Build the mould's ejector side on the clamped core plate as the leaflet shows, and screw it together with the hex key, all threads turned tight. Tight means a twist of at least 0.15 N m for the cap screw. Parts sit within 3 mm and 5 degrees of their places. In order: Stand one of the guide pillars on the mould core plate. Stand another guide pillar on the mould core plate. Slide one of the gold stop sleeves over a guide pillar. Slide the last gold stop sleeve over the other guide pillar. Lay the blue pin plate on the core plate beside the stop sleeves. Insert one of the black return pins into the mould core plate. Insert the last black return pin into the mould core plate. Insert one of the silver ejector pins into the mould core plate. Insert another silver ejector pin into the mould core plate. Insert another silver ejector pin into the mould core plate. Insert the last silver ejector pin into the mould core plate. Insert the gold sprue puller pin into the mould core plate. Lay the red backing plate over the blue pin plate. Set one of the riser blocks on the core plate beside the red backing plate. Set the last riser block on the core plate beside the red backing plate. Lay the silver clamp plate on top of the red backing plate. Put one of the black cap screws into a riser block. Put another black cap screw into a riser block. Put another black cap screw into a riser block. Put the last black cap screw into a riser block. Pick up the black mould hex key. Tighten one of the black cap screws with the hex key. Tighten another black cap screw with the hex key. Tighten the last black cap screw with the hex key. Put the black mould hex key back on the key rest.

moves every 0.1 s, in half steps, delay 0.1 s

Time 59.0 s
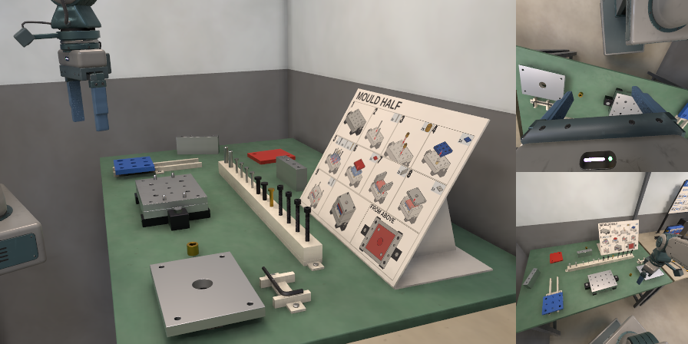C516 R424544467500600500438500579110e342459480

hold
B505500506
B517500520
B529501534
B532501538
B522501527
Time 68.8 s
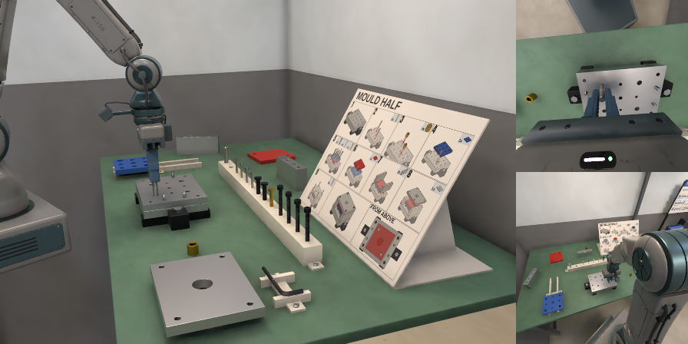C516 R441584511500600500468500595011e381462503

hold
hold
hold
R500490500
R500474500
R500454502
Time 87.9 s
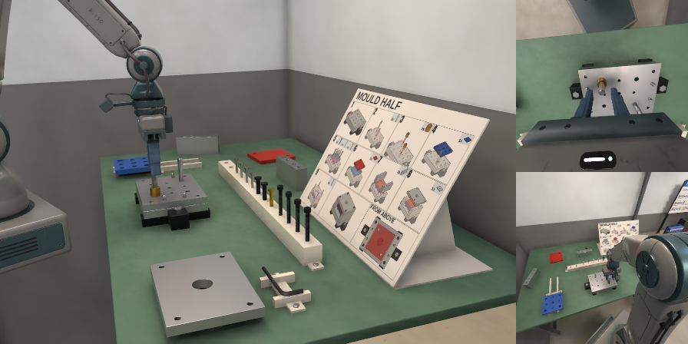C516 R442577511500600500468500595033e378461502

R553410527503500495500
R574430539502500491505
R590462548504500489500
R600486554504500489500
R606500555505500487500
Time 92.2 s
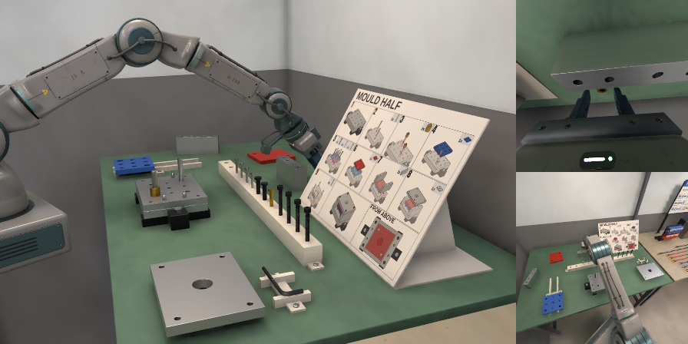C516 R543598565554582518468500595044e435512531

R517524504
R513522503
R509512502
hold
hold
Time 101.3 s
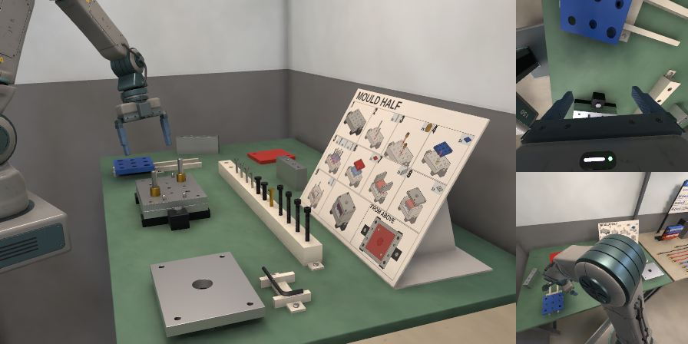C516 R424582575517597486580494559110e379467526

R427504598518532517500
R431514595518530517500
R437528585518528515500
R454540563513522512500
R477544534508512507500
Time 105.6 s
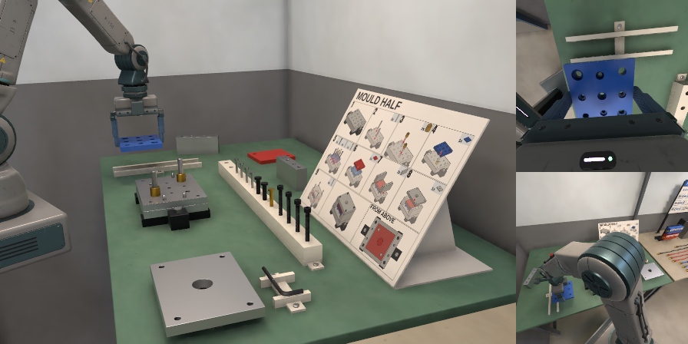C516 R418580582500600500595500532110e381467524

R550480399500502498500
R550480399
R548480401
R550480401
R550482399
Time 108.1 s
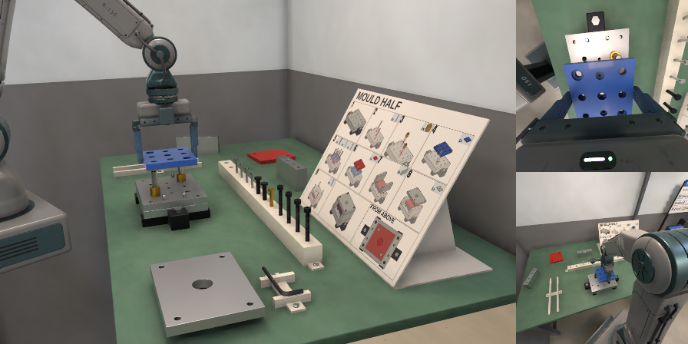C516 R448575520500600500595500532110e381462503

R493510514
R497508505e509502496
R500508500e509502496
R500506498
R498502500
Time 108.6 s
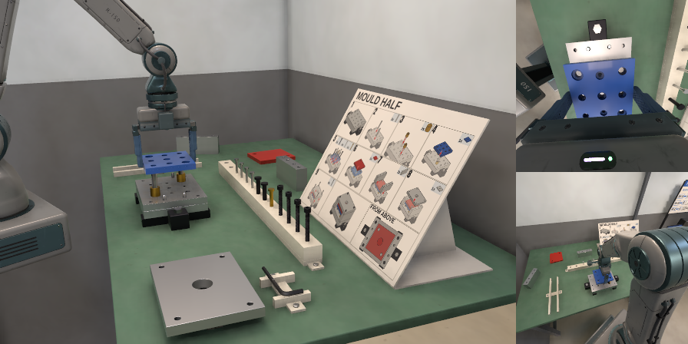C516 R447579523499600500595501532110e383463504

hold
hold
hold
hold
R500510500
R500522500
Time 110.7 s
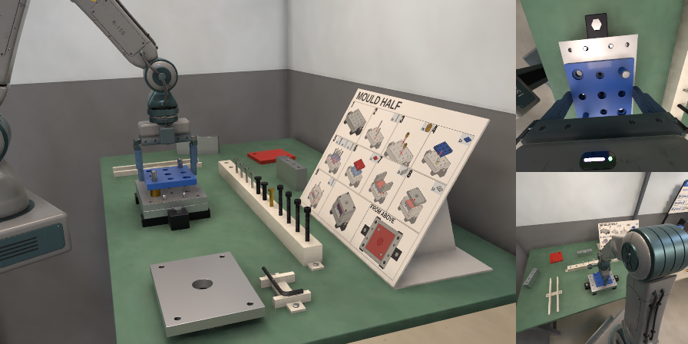C516 R446586523499600500595501532110e388465506

R500488500
hold
hold
R500500500
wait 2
R506482499500494500500
R516466499500486500473
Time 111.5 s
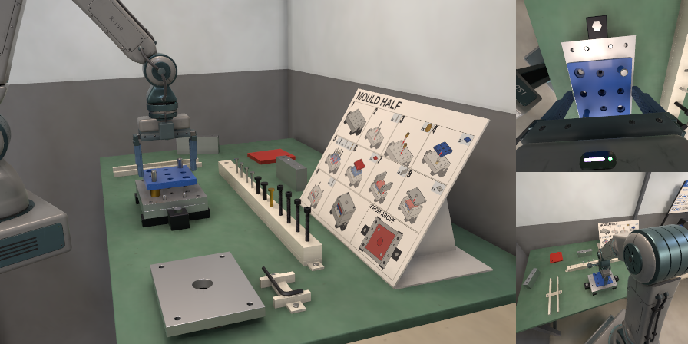C516 R446584523499600500595501532110e387464505

R543464499500464500500
R565474498500444500462
R581486497500434500500
R581494495500432500479
R581498497500430500500
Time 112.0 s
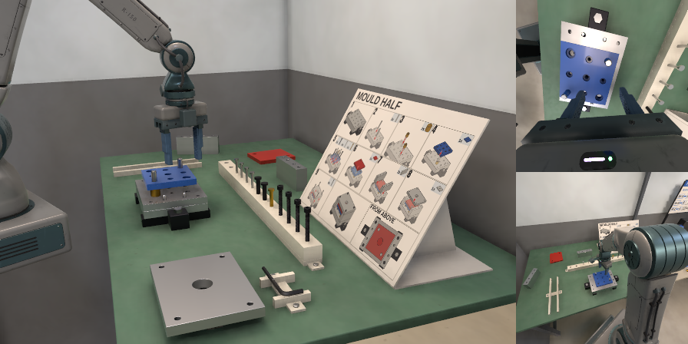C516 R458577523499600500577501563064e391465505

R581500497500430500488
R581500497502430498500
R581500497502430498500
R581500497500430498500
R581502497500432498500
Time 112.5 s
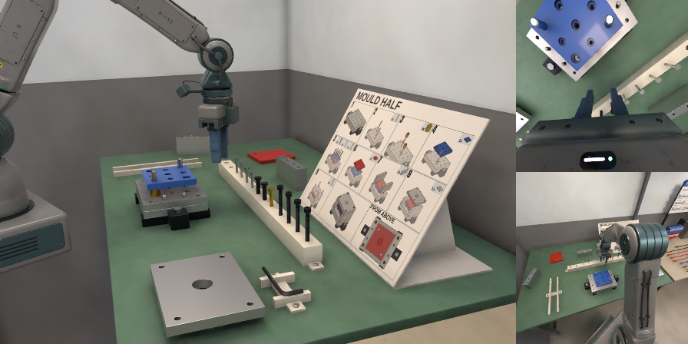C516 R479576522499600500526500597031e407473504

R579506497500434498500
R573512496500438500500
R553522499500456500500
R529528500502476498500e528526488
R508518500502490498500
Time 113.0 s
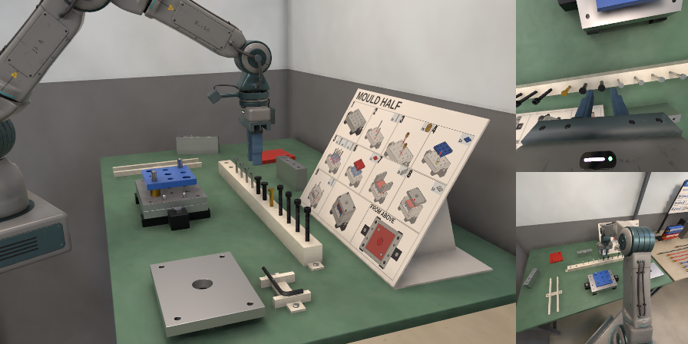C516 R498579521499600500472500596031e421483501

hold
hold
hold
R500500500
hold
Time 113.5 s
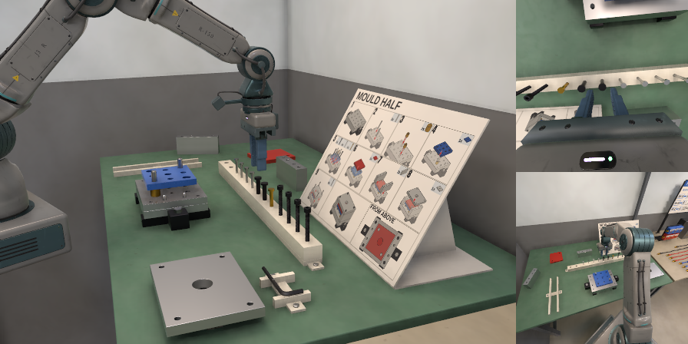C516 R499581521500600500468500595031e423485500

hold
R498514500
R496528501
R496534501498500500500
R498528500
R498518498
hold
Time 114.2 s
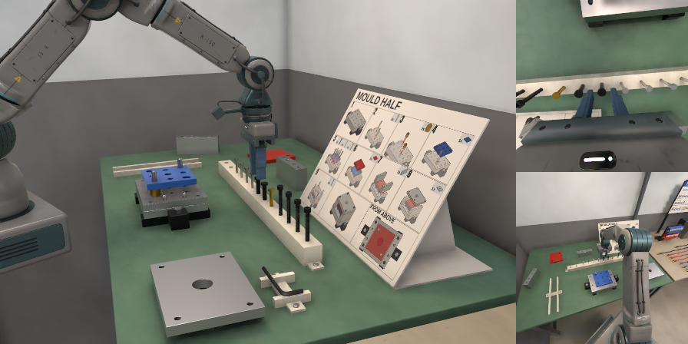C516 R499587521500600500468500595031e424487501

hold
R500498500500500500469
hold
hold
hold
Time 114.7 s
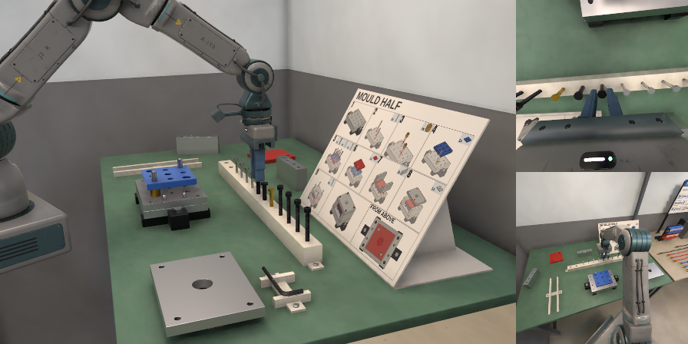C516 R499588521500600500468500595016e425487501

R500498500
R500482500
R500464500
R498448500
R494442501
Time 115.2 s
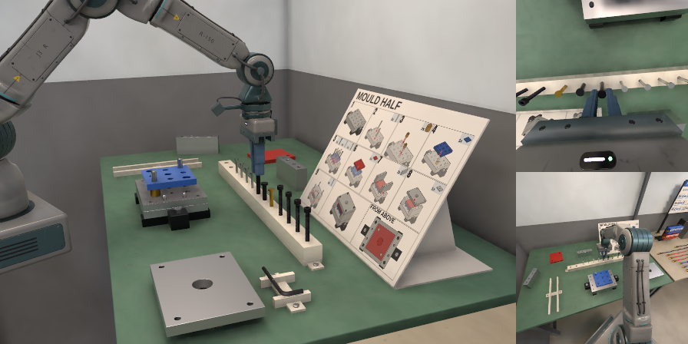C516 R498583521500600500468500595016e423486501

R477428505
R455420508
R424432510
R401454514
R389474516
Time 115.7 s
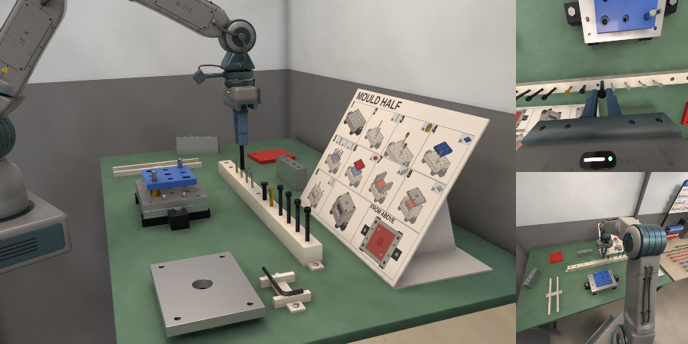C516 R487566522501600500468501595016e411476500

R385484517
R385490517
R385490517
R385490517
R387490517
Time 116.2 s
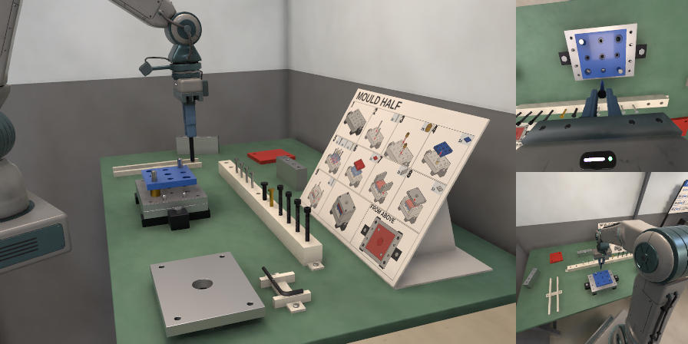C516 R458563527501600500468501595016e387464500

R395496515500500502500
R407502514
R437514510
R466524505
R488520503
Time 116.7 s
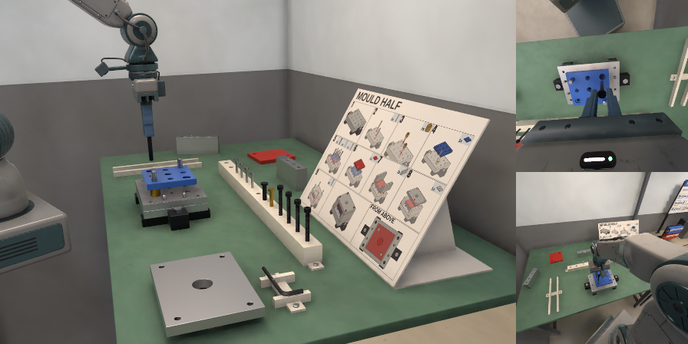C516 R435564530500600500468501595016e367460499

hold
hold
hold
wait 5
R500512498
R500526498500500498500
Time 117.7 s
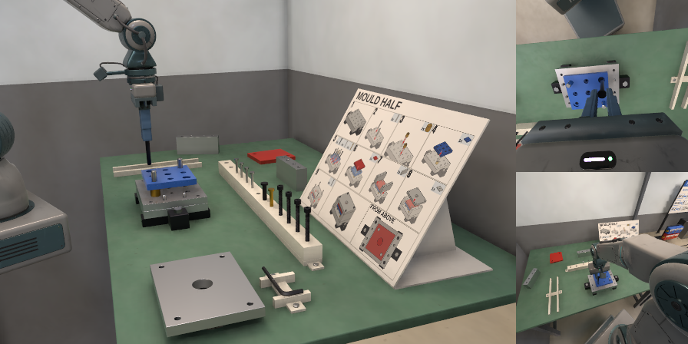C516 R434565530500600500468500595016e368460499

R500528498
R500520500
R500520498
R500526500
R500530500
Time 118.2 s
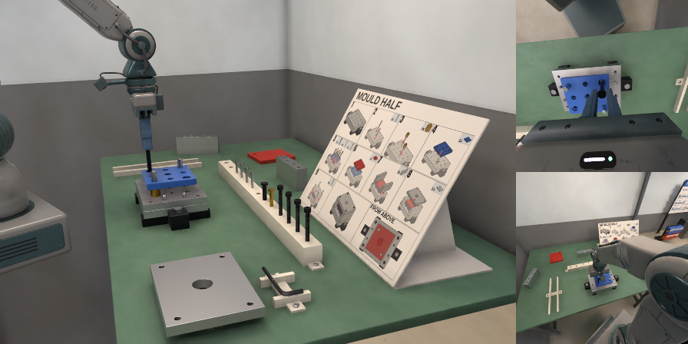C516 R434571530501600500468501595016e371460499

R500530500
R500526500
R500520500
R500510500
R500504500
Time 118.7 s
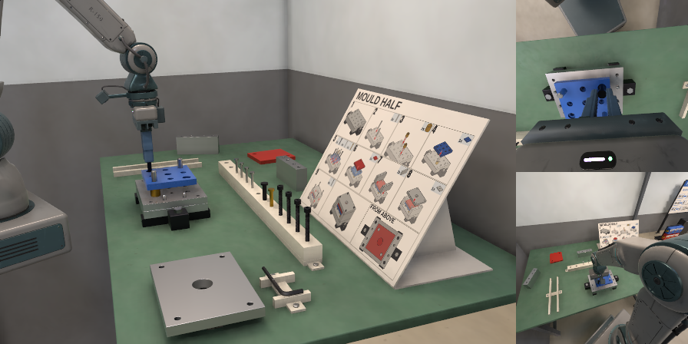C516 R434578530501600500468501595016e376461501

hold
hold
hold
R500508500498500500500
R500518500
R500526500
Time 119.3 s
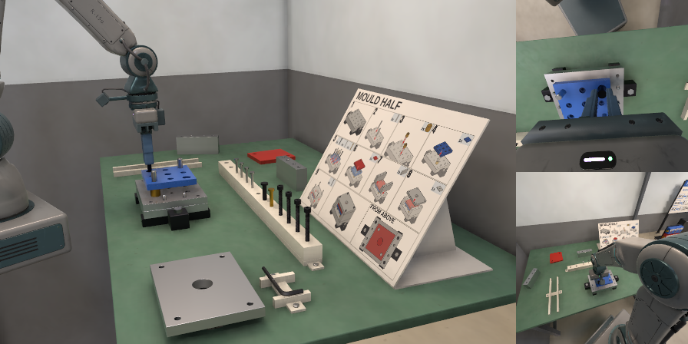C516 R434580530501600499468501595016e377461501

R500526500
hold
R500506500500500500512
hold
hold
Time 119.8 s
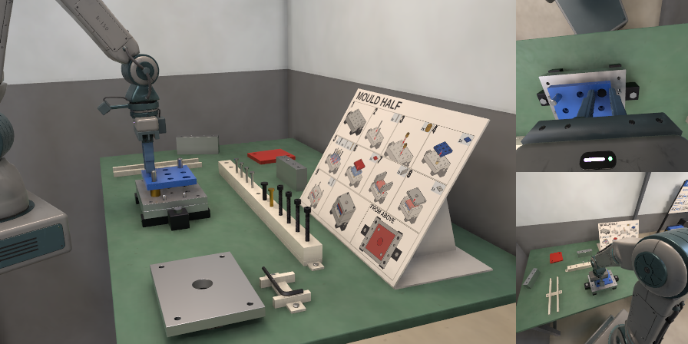C516 R434584530501600499468501595028e381462502

hold
R500496500500500500503
R508482498
R519466494
R550462485
R581468476
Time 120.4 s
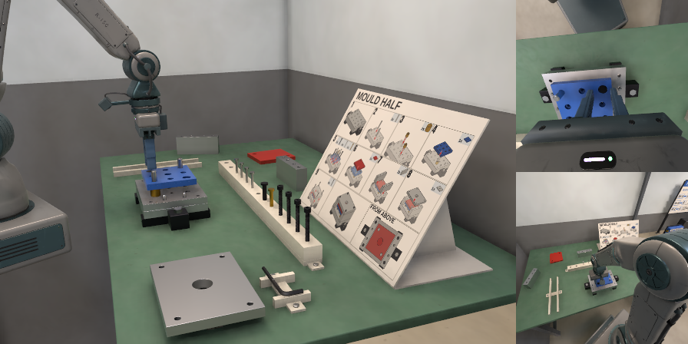C516 R436581530501600499468501595031e380462501

R604484469e563516490
R610494468
R610500468
R610500468502500500500
R612500467
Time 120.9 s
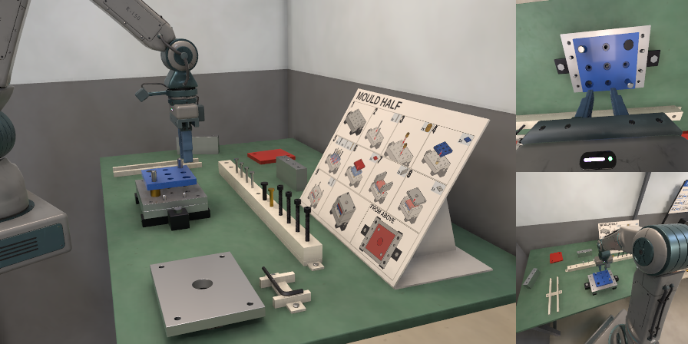C516 R461576522500600499468501595031e394466499

R612500467
R612502467
R610502468
R600506470
R587514475
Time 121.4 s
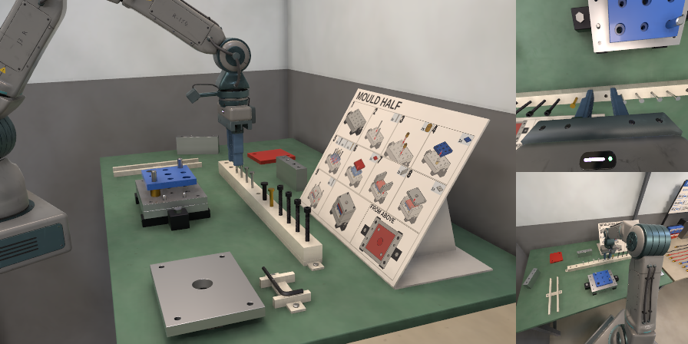C516 R489576514500600500468500595031e414477497

R556524484
R529528492
R508520498
hold
hold
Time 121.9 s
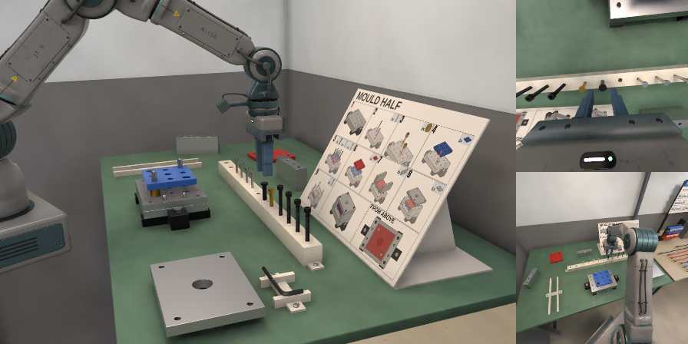C516 R502581510500600500468500595031e424486496

hold
hold
R498514502
R498526502
R498534500
R500528500
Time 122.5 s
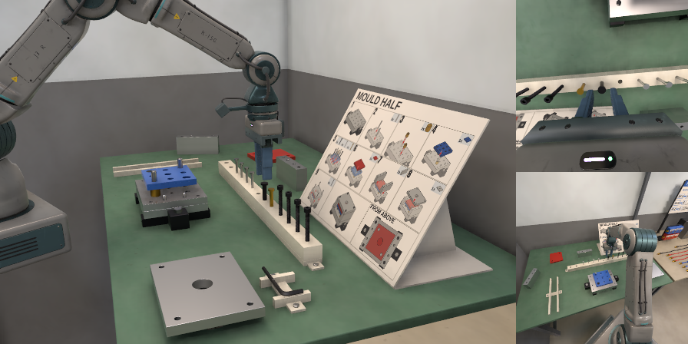C516 R502584510500600500468500595031e425487496

R500518500
hold
hold
R498500500500500500469
hold
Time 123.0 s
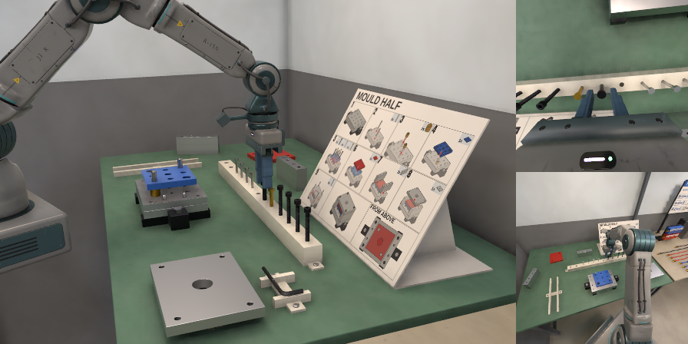C516 R502588510500600500468500595031e426488496

R500500500
hold
R500496500
R500484500
R500468500
R500456500
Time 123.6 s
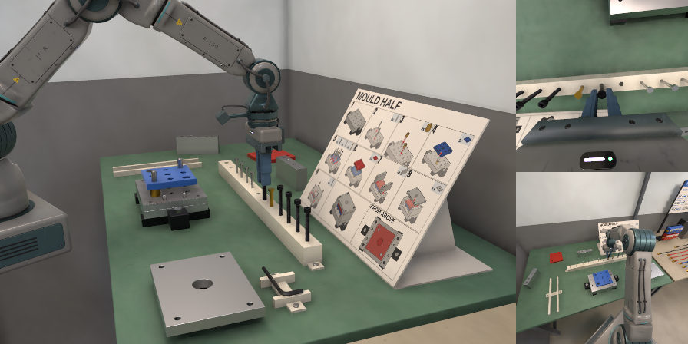C516 R502586510500600500468500595016e426488496

R496448501
R484438501e471474490
R468428505e457462491
R442432507
R420444509
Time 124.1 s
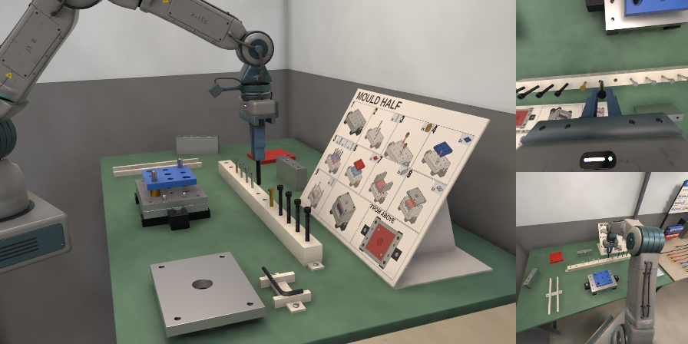C516 R498571511501600500468500595016e419481495

R404462511
R398474512
R397482514500500502500
R399484514
R408490512
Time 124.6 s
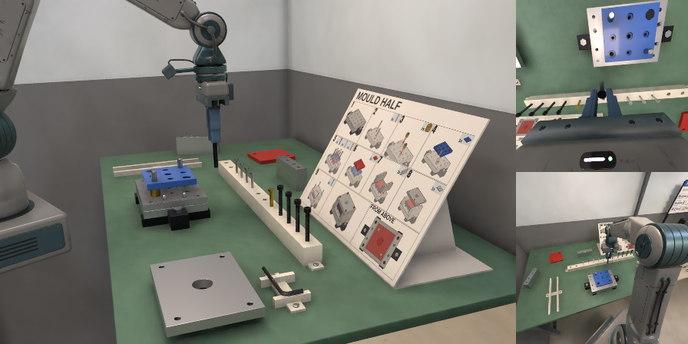C516 R473563514501600500468500595016e398468496

R422498509
R450512507
R474522504
R492518502
hold
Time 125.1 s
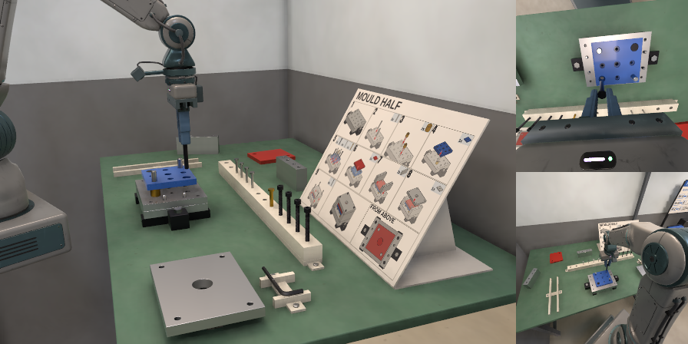C516 R458565516500600500468500595016e385463497

hold
hold
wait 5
R498514498502500500500
R496526499
R498526498502500498500
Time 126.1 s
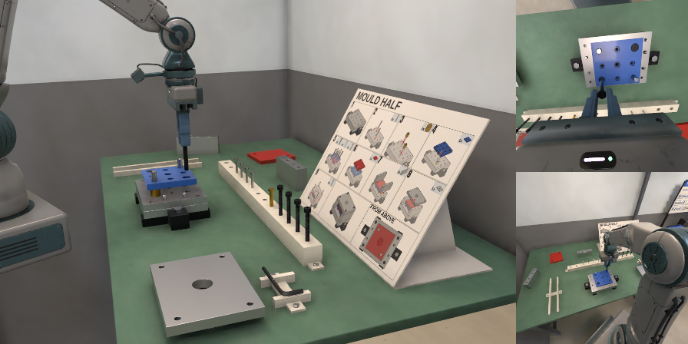C516 R458566516500600500468500595016e385463497

R500520500
R500520500
R500526500
R500530500
R498532500
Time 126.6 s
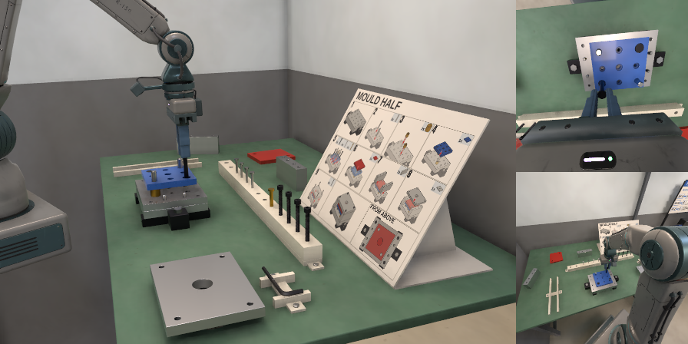C516 R458573516501600501468499595016e388464497

R500528500
R500520500
R500510500
hold
hold
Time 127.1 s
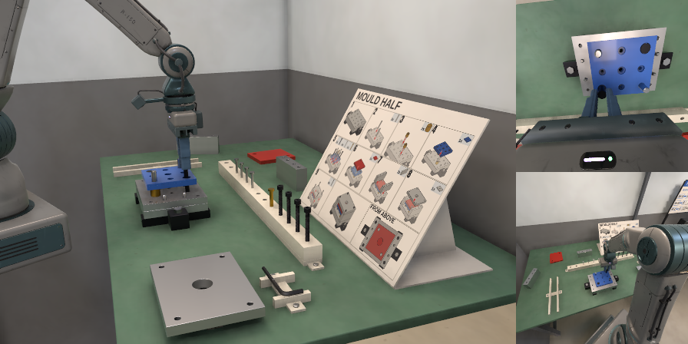C516 R458579516501600501468499595016e392465497

hold
R500508500
R500518500498500502500
R500526500
R500526500
R498516500
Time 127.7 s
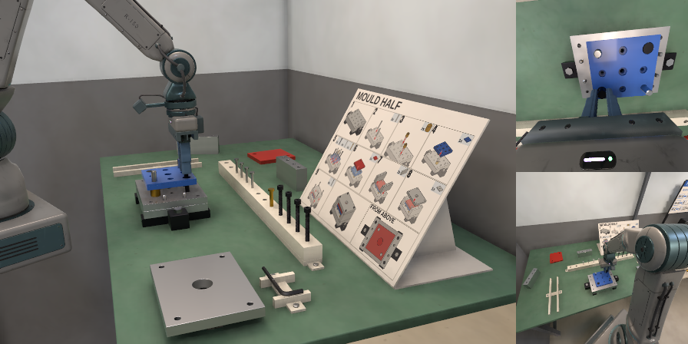C516 R458582516500600500468500595016e394466497

R498506500500500500510
hold
R502498500
R509486502
R518474508
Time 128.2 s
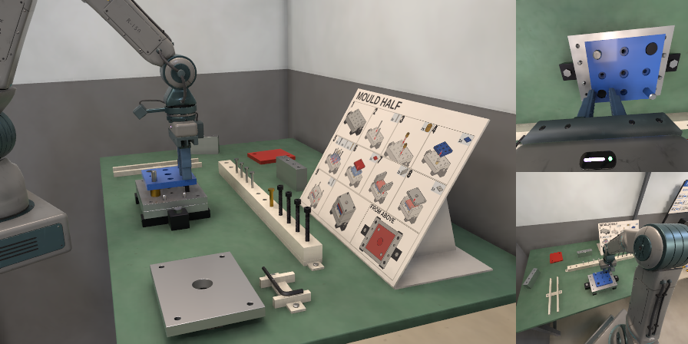C516 R458584516500600500468500595026e396467497

R541472520
R566478529
R585486535
R592492537
R593494541e568542512
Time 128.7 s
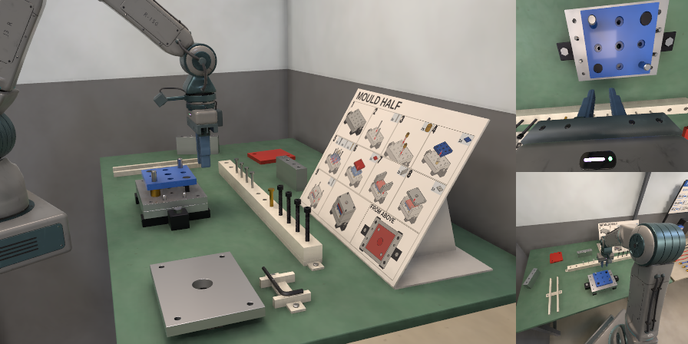C516 R471578521500600500468500595026e402470499

R591496540
R581502533
R568510530
R543520519
R520526508
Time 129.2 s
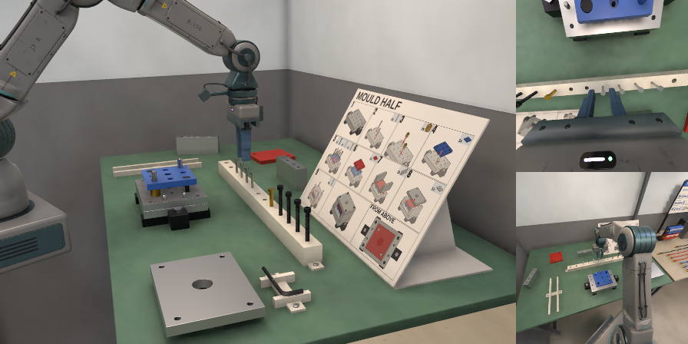C516 R492578530499600500468500595026e419481503

R506518501
hold
hold
hold
hold
R500512500
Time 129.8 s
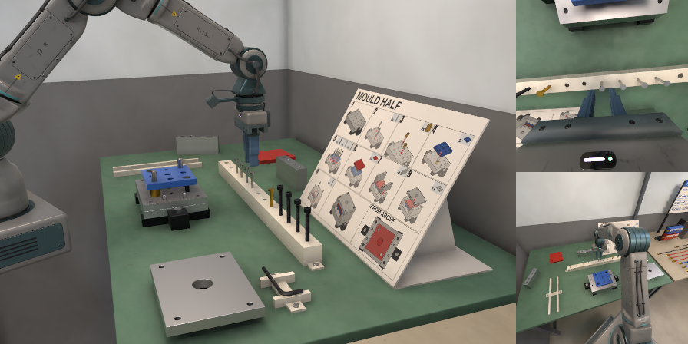C516 R495582531500600500468500595026e422484504

R500526500
R502532500
R502526500
R500516500
hold
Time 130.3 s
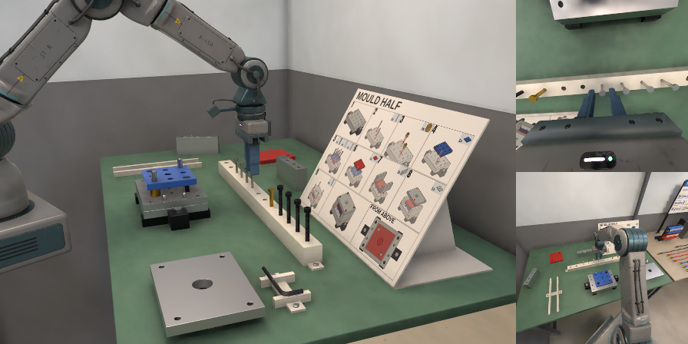C516 R495588531500600500468500595026e424486505

hold
R500498500500500500474
hold
R500500500
hold
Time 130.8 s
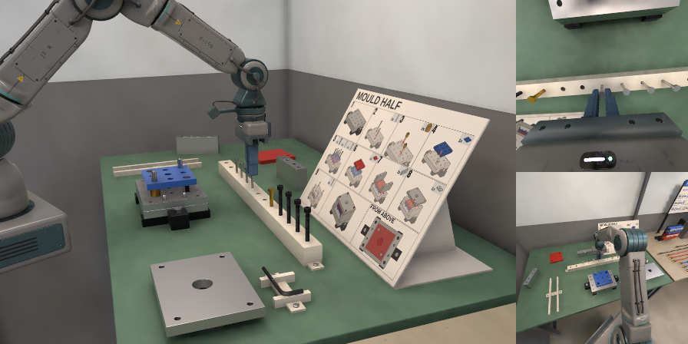C516 R495588531500600500468500595011e424486505

R500498500
R500482500
R500464500
R500450500
R496442499
R485426495
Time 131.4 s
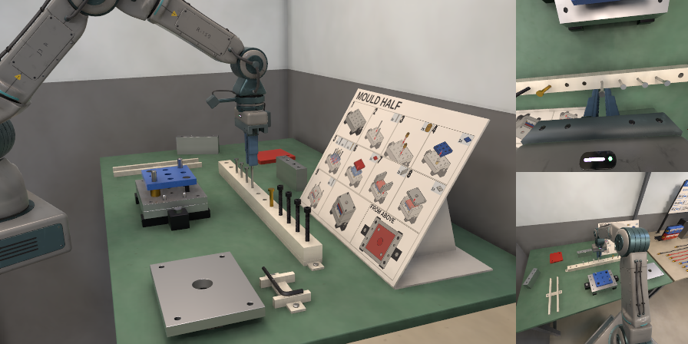C516 R495580531500600500468500595011e422484504

R469414488
R442422476
R417442467
R404466462
R397482461
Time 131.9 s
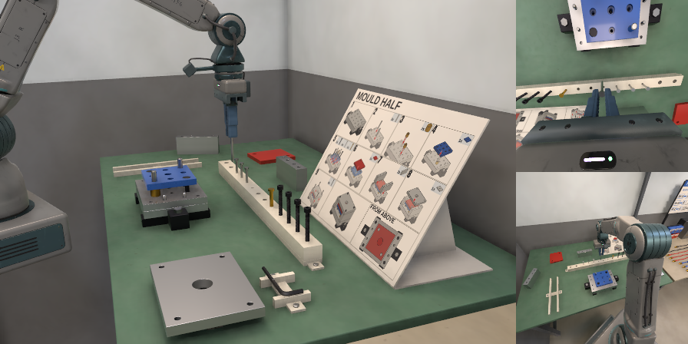C516 R481563526501600500468500595011e407473501

R395494460
R395494460
R400498463
R413506466
R442518476
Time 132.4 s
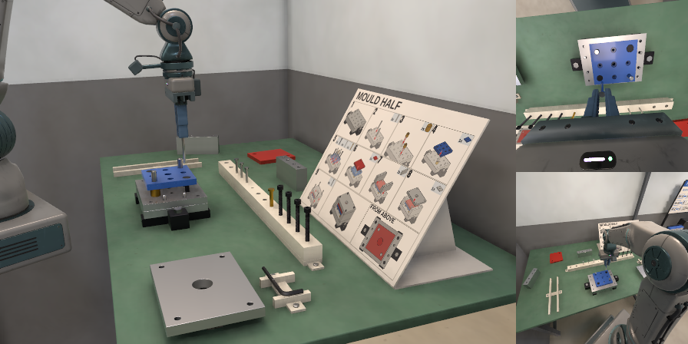C516 R455561516501600500468500595011e382462497

R471524488
R491520496
hold
hold
hold
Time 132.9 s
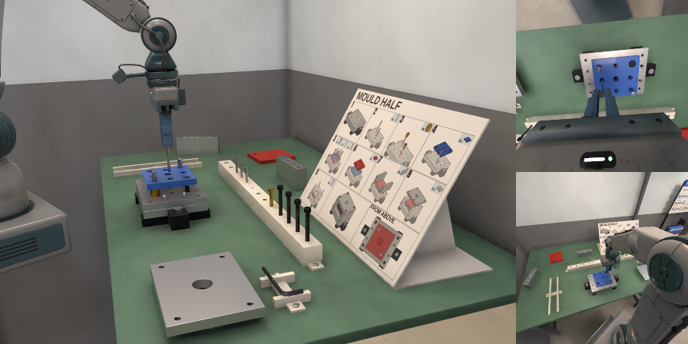C516 R449565514500600500468500595011e377461497

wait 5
R500512500
R500526500
R500528500500500498500
R500522500
R498520500
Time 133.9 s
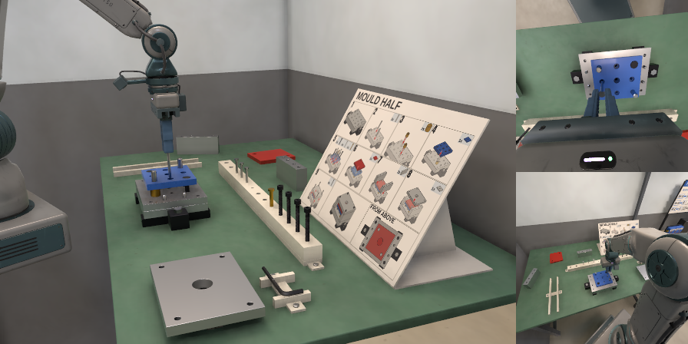C516 R449569514500600500468500595011e379461497

R498526500
R500530502
R500532500
R500526500
R500520500
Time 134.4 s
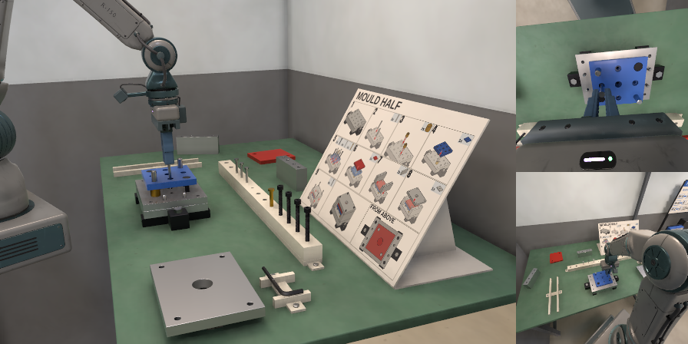C516 R449575514501600500468500595011e383462497

R500510500
R500504500
hold
hold
R500508500
R500518500498500500500
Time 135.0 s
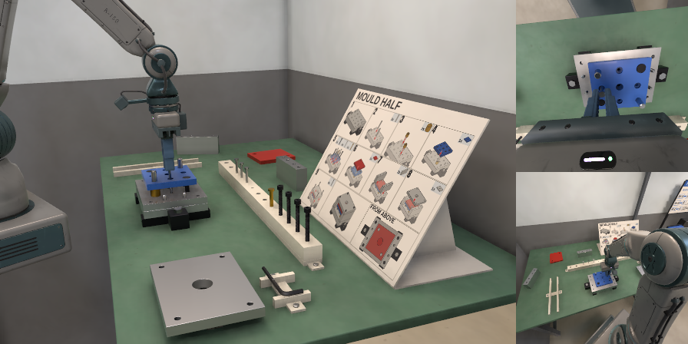C516 R449579514501600500468500595011e385463497

R500526500
R500526500
R500516500
R500506500500500500515
hold
